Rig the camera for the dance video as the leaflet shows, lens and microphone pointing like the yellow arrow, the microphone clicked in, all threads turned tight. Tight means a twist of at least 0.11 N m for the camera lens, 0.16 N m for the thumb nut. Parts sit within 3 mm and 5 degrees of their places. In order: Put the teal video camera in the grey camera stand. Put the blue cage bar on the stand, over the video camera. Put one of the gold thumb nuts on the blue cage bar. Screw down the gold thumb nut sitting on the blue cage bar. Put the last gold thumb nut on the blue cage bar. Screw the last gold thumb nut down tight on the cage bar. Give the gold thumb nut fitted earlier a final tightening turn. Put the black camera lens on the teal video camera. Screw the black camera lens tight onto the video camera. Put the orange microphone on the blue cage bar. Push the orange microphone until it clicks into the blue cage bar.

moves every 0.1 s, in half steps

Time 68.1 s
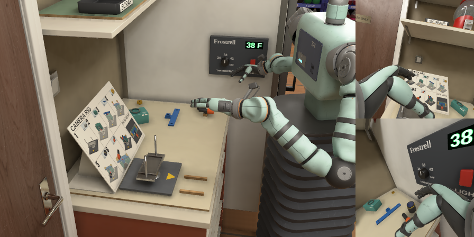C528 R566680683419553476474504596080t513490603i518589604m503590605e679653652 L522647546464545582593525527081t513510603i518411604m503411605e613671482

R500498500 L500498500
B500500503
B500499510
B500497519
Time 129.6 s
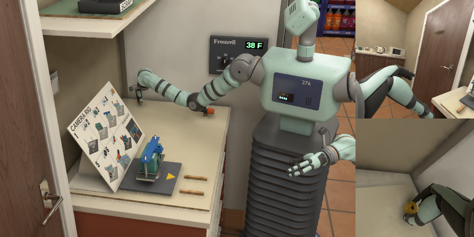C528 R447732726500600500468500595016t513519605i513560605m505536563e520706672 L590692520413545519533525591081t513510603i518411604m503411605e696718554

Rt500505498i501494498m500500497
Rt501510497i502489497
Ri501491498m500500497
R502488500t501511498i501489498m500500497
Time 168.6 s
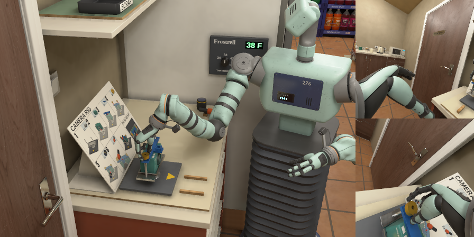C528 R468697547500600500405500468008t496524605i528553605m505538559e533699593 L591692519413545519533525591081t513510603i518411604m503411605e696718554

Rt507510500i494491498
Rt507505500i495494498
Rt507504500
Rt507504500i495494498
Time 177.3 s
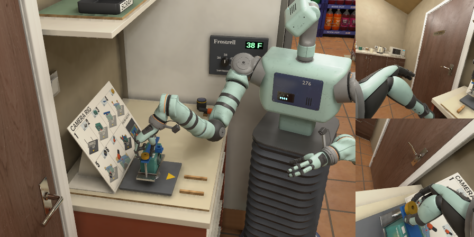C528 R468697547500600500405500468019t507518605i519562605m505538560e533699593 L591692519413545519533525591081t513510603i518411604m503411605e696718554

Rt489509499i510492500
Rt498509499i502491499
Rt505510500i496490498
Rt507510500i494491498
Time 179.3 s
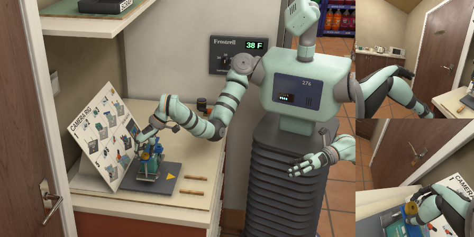C528 R468698547500600500405500468017t504519605i522560606m505538560e533699593 L591692519413545519533525591081t513510603i518411604m503411605e696718554

Rt494509499i505492499
Rt502510500i498491499
Rt506510500i494490498
Rt508506501i495493499
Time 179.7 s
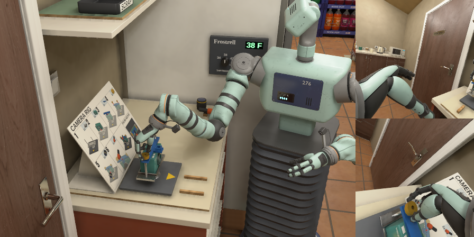C528 R468697547500600500405500468005t498527605i527552605m505538560e533699593 L591692519413545519533525591081t513510603i518411604m503411605e696718554

Rt508505500
Rt508505499i495495498
Rt509504499i494495498
Rt511504499i493496498
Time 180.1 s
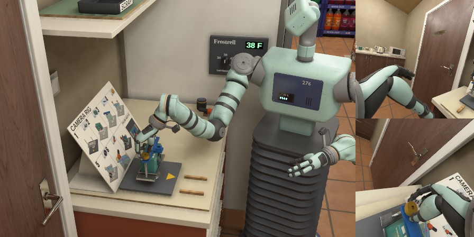C528 R468698547500600500405500468008t501525605i523554605m505538560e533699593 L591692519413545519533525591081t513510603i518411604m503411605e696718554

Rt512505499i493496498
Rt512506499i492495498
Rt511508498i493494498
Rt510509498
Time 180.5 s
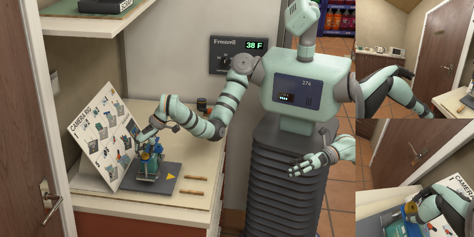C528 R468698547500600500405500468014t510521605i514558605m505538560e533699593 L591692519413545519533525591081t513510603i518411604m503411605e696718554

Rt506500500i497501500
Rt504498500i498503500
Rt503497500i499505500
Rt497497499i502503499
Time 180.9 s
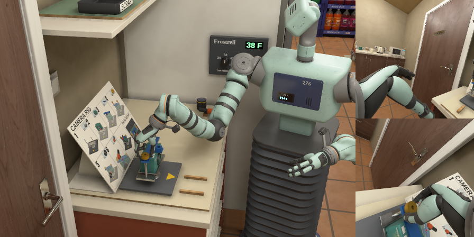C528 R468698547500600500405500468018t514519605i512561605m505538560e533699593 L591692519413545519533525591081t513510603i518411604m503411605e696718554

R500498502t490500499i509501499
Rt484504500i514496500
Rt484507499i515493500
Rt491509499i509492500
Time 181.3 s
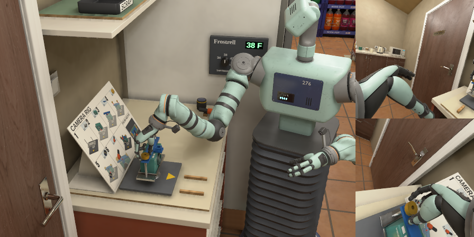C528 R468698547500600500405500468013t498522605i527558605m505538560e533699593 L591692519413545519533525591081t513510603i518411604m503411605e696718554

Rt500510499i501491499
Rt506510500i495490499
Rt507509500i494491498
Rt508505501i495494499
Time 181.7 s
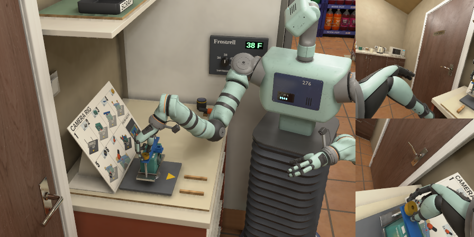C528 R468698547500600500405500468005t498527605i526552605m505538560e533699593 L591692519413545519533525591081t513510603i518411604m503411605e696718554

Rt508505500i495495498
Rt509504499i494495498
Rt510504499i493496498
Rt512505499i493496498
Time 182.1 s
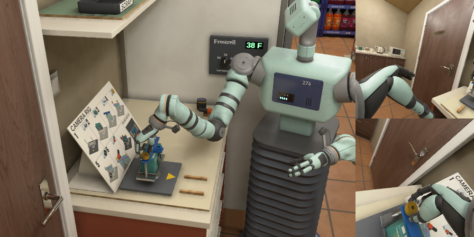C528 R468698547500600500405500468010t502524605i522555605m505538560e533699593 L591692519413545519533525591081t513510603i518411604m503411605e696718554

Rt512506499i493495498
Rt512507498i493494498
Rt511508498
Rt509509498
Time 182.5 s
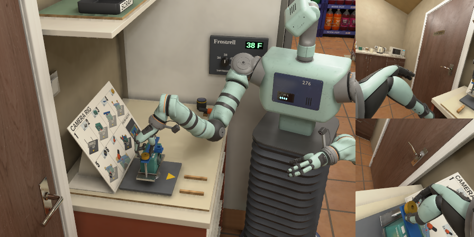C528 R468698547500600500405500468014t511521605i513558605m505538560e533699594 L591692519413545519533525591081t513510603i518411604m503411605e696718554

Rt505499500i498502500
Rt503496500i498505500
Rt500497500i500505500
Rt494499500i506502500
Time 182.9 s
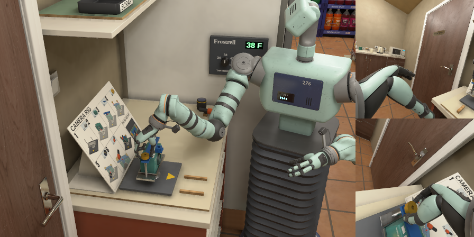C528 R468698547500600500405500468019t513518605i512562605m505538560e533699593 L591692519413545519533525591081t513510603i518411604m503411605e696718554

Rt487503500i513498500
Rt484507500i516493500
Rt488508499i512492500
Rt496509499i504492499
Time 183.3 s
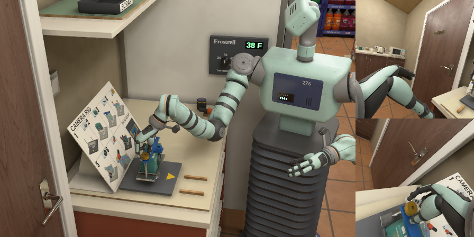C528 R468698547500600500405500468011t497523605i529556605m505538560e533699593 L591692519413545519533525591081t513510603i518411604m503411605e696718554

Rt504510500i497491499
Rt507510500i494491498
Rt508506500
Rt508506500i495494498
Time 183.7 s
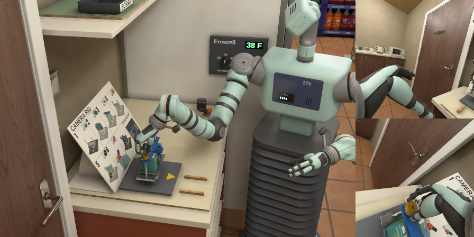C528 R468698547500600500405500468006t499527605i526553605m505538560e533699593 L591692519413545519533525591081t513510603i518411604m503411605e696718554

Rt509505499i495495498
Rt509505499i493495498
Rt511505499i493496498
Rt511506498i492495498
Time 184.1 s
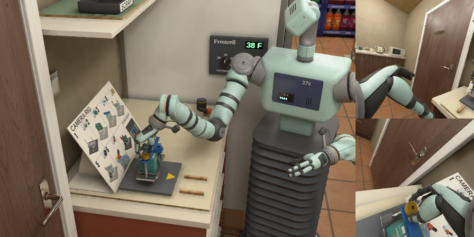C528 R468698547500600500405500468011t504523605i521556605m505538560e533699593 L591692519413545519533525591081t513510603i518411604m503411605e696718554

Rt511507498i493494498
Rt510508498i493493498
Rt508509498
Rt504500500i497501500
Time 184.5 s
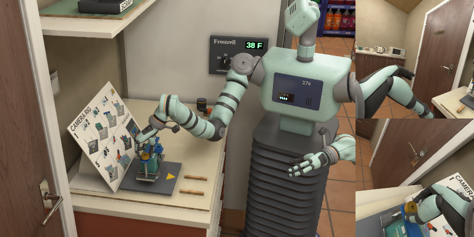C528 R468698547500600500405500468014t512521605i512557605m505538560e533699594 L591692519413545519533525591081t513510603i518411604m503411605e696718554

Rt503497500i499504500
Rt502496500i500505500
Rt497497500i504503500
Rt489501500i511500500
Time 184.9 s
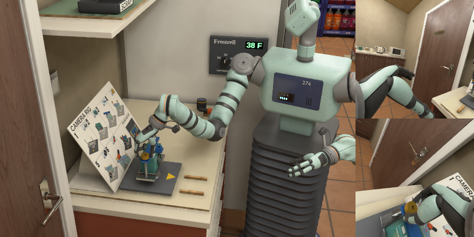C528 R468698547500600500405500468020t513518605i514562605m505538560e533699593 L591692519413545519533525591081t513510603i518411604m503411605e696718554

Rt483505500i515495500
Rt485508499i514493500
Rt493509499i507492499
Rt501510499i499491499
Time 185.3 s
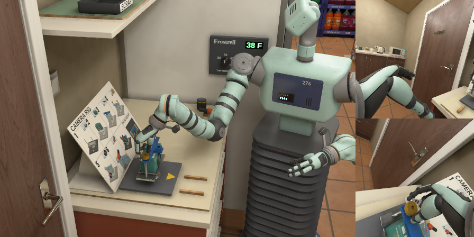C528 R468698547500600500405500468008t497525605i529555605m505538560e533699593 L591692519413545519533525591081t513510603i518411604m503411605e696718554

Rt507510500i495490498
Rt508507500i494493498
Rt508505500
Rt508504500i495496499
